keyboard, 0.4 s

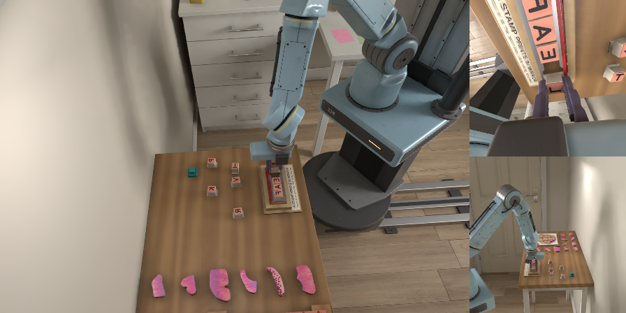R 91 751 547, 0 100 1, -100 0 -5, 21. Base. Camera 809, -3 79 61, 100 4 0

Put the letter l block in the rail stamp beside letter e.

> f9 x21
